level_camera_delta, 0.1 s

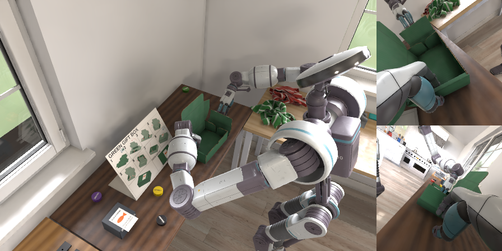R 241 1289 1444, -19 94 -29, -54 -35 -77, 34, tips 21 31 153, 30 85 155, 6 85 154. L 38 1339 1161, -12 97 -22, -51 -25 -83, 4, tips 21 -44 152, 29 -68 152, 6 -70 151. Base. Camera 1361, 1 69 72, 100 -1 0

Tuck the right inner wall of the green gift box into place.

R485493481491500506499t500501500i500501500m500500500 L499505500500500500496t505473489i500513495m500505498 B500500500
